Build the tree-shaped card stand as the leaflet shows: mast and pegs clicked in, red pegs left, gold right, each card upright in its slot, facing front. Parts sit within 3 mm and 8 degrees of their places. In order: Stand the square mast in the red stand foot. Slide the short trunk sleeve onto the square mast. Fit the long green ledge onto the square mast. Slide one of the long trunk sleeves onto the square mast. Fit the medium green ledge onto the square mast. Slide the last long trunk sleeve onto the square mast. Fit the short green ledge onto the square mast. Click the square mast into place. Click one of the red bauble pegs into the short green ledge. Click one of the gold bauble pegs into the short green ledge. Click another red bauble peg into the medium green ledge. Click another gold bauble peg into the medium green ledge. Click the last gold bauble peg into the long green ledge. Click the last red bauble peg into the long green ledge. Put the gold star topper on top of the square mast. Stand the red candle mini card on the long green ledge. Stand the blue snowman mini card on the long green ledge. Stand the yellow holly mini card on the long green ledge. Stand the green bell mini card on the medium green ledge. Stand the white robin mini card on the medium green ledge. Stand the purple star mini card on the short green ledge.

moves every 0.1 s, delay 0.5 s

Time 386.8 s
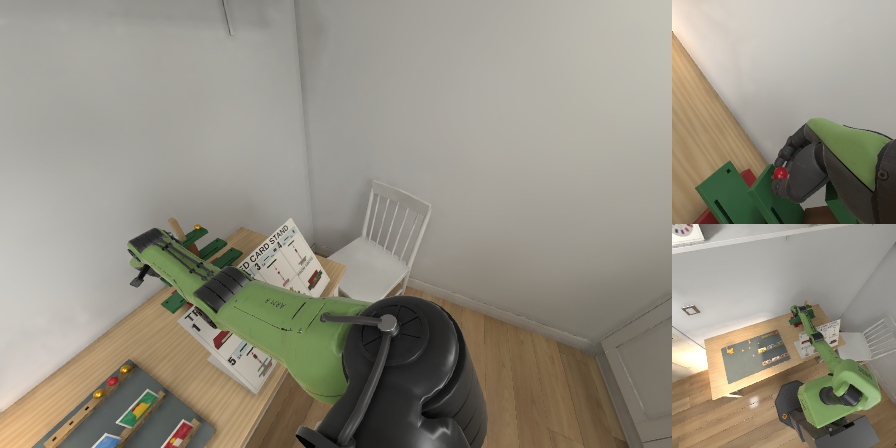C539 R363640360501596528403494524014t515530624i524559625m506560625r490541561e449590306 E440539

R500506498502497499500
R500505498r500501499
hold
Rt502510497i499494498m500495498r500501499
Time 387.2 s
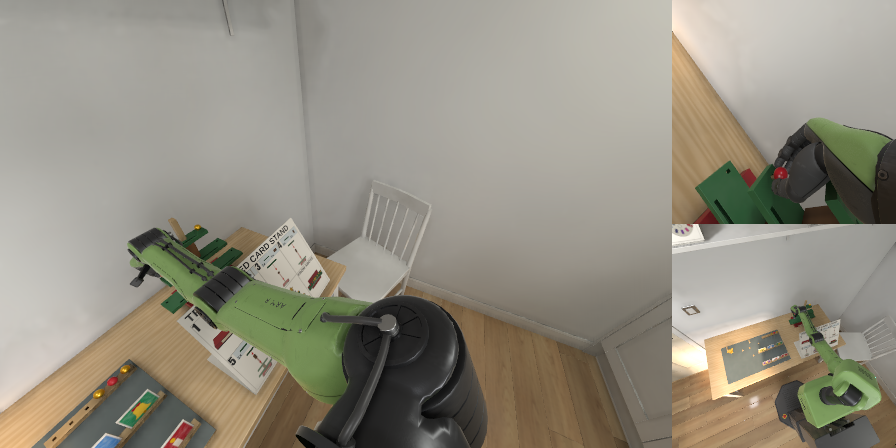C539 R363640359500596528403493524014t515530624i524559625m506560625r490541558e450591306 E440539

Rt502511497
Rt502513497i499493498m500494498
hold
hold
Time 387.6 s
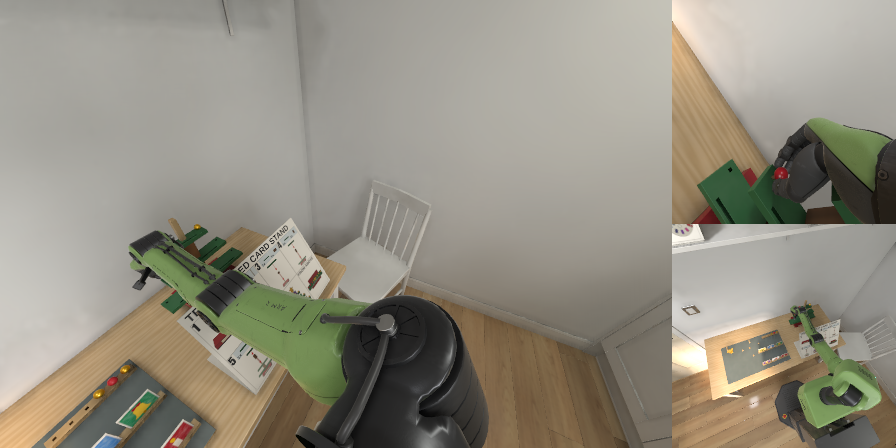C539 R363641359500595530403493522014t514530624i524558625m506560625r490543556e450592305 E440539

Rt502512496
R501502498
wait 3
R501502498500500499500
R502502498
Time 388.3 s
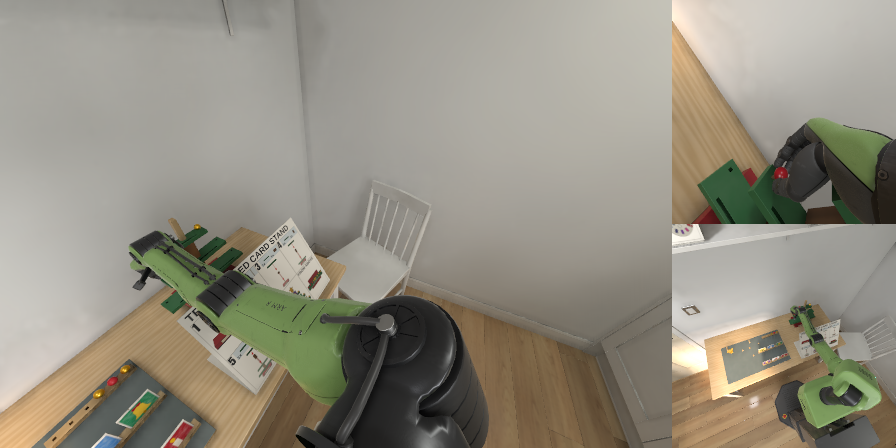C539 R363641359500595530403493522013t514531624i524558626m506560625r490543556e450593305 E440539

hold
hold
hold
R500505500499501500500
R500508500498502501500
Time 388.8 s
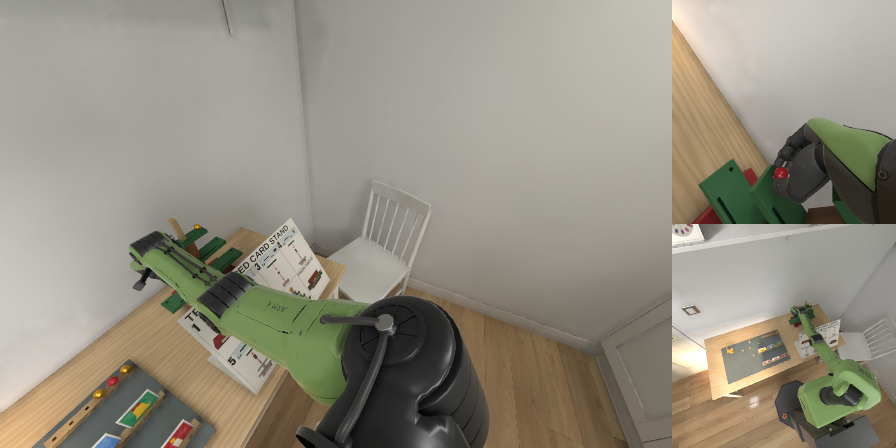C539 R363641359500595530402493521013t514531624i524558626m506560625r490543556e451594305 E440539

R501508500
hold
R501507499
R501507499
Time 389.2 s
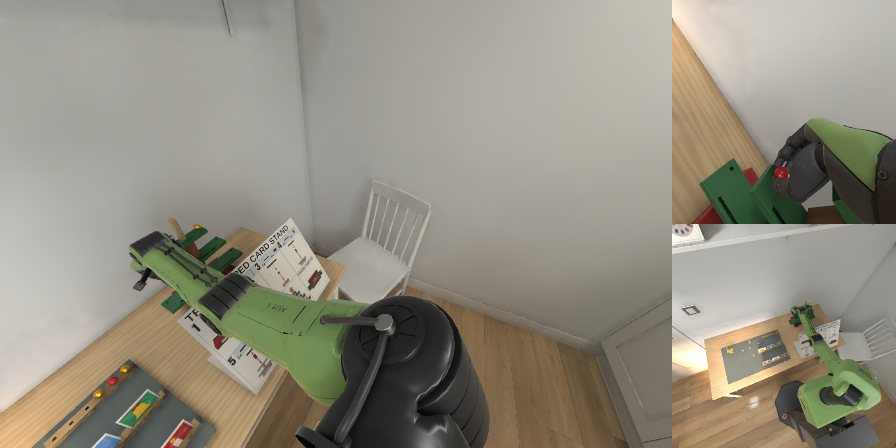C539 R363641359500595530403493522013t514531624i524558626m506560625r490543556e450593305 E440539

hold
Rt504511497i498492497m500493497
hold
hold
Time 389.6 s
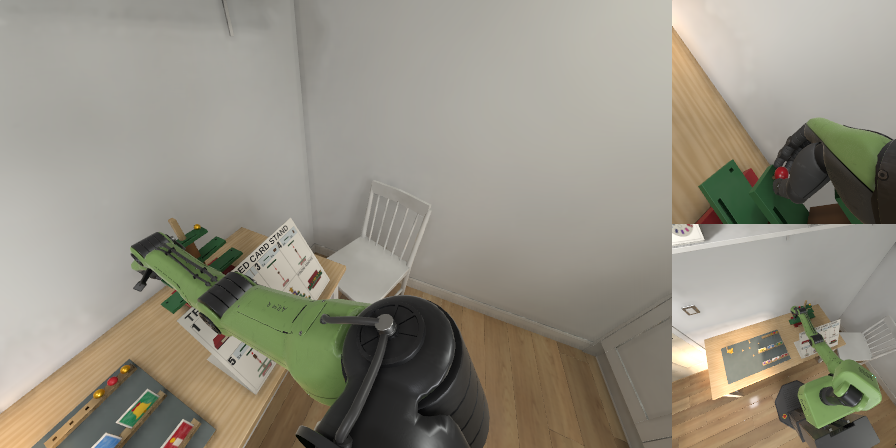C539 R363641359499596529403492523013t514531624i524558626m506560625r490543556e450593305 E440539

R500504500t501506499i499496499m500497499
R499501501499501500500t499500500i501500500m500500501
R499499502498502501500t499499500i500502500m500502501
R499497502498503502500t500498500i500503500m500503500
R500496501498503502500t500497500i500504500m500504500
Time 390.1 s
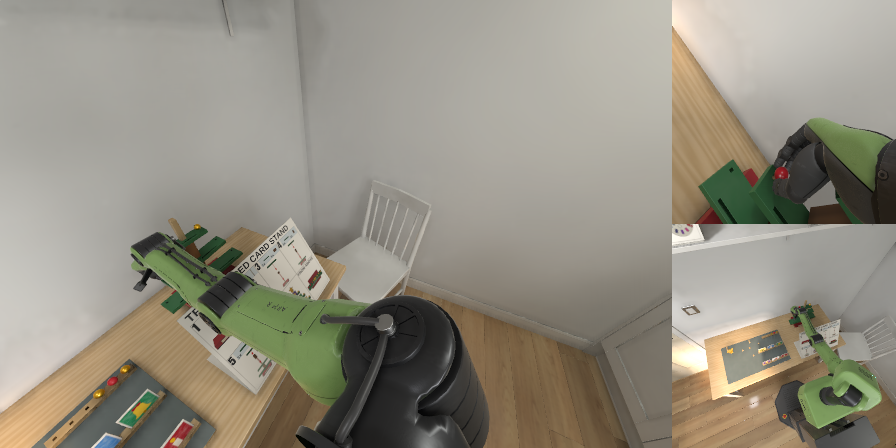C539 R363642359499596529403492523013t515531624i524558625m506559625r490543556e450593305 E440539

R501496501t501494500i500509500m500508500r500499502
R500497501499501501500t501496500r500499505
Rt501499500m500504500r500497506
R500499500500500500500r500498506
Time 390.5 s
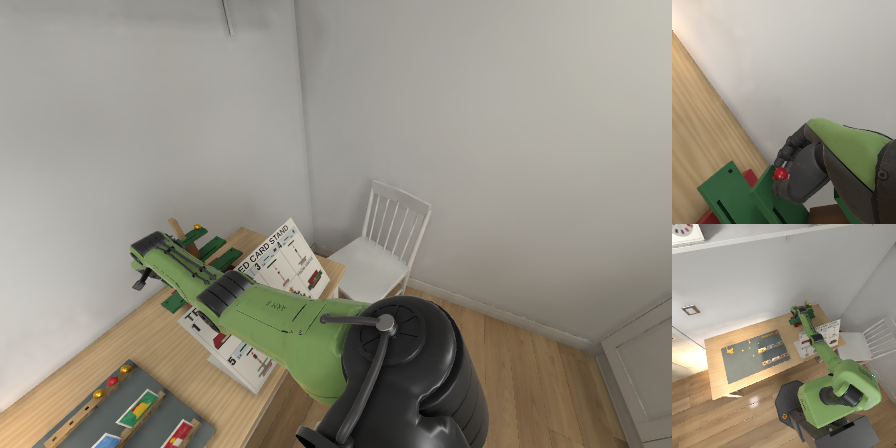C539 R363641359499596528404492525016t514529624i524559625m506561625r490543556e450592306 E440539

Rr500499505
hold
hold
Rr500500501
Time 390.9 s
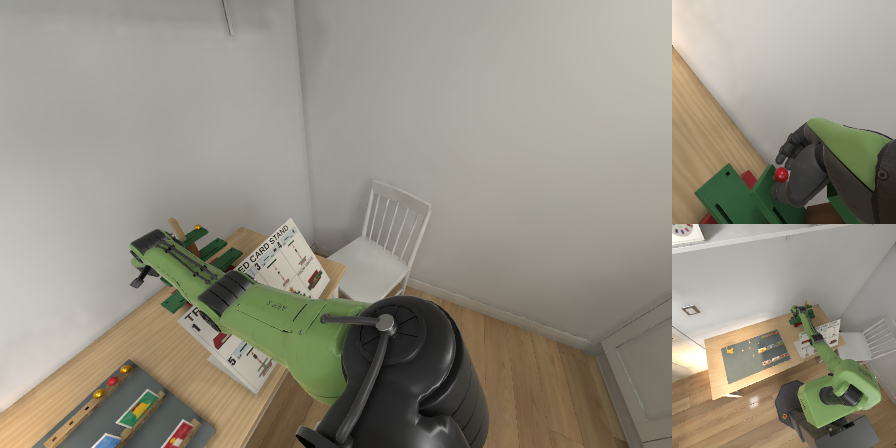C539 R363640360498596526405490528029t515524624i524568625m506568625r490542559e450592306 E440539

Rt500501500i499499500m500499500
R500500501498501498500
R500500502496502496500
hold
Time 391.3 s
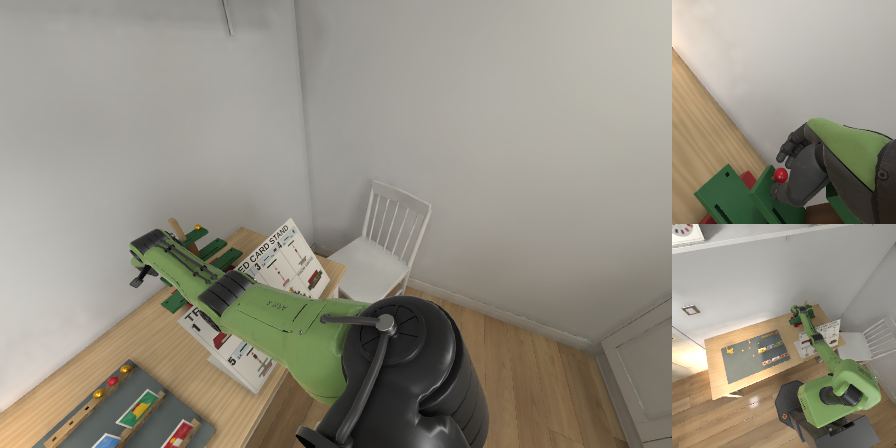C539 R363640360498596526404491528029t515525624i524569625m506569625r490540565e450593306 E440539

hold
Rm500501500
hold
hold
Rt500504500i501496500m500496500
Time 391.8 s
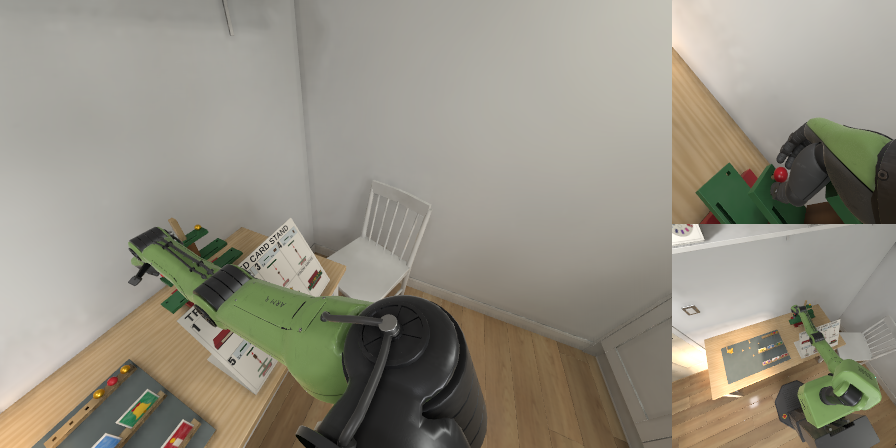C539 R363640360502597523405495530027t515526624i523568625m506568625r490540566e448587307 E440539

Ri501495500m500495500
Rt500504500i500495500m500495500
Rt500504500i500494500m500495500
Rt500504500i500494500m500495500
Rt500499500i500494500m500495500
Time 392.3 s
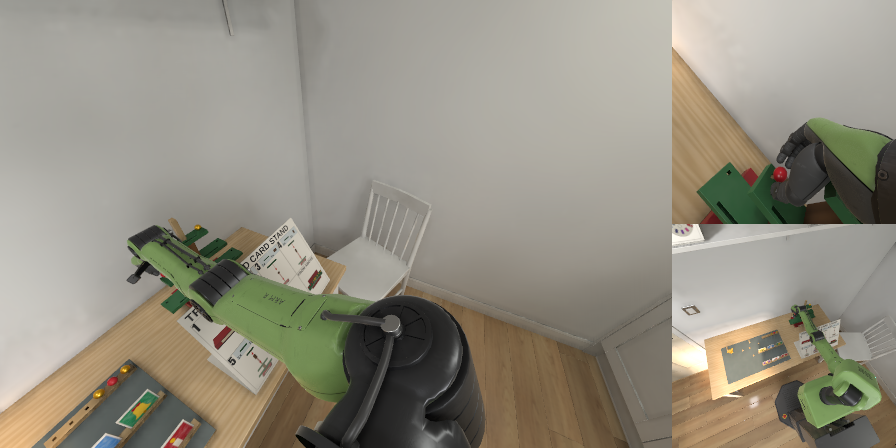C539 R363640360502597523405495530027t515526624i523568625m506569625r490540566e448587307 E440539

Rt500501500i499498500m500499500
Rt501507498i499497498m500498498
Rt501514497i499496498m500497498r500500497
Rt502516496i499494498m500495498
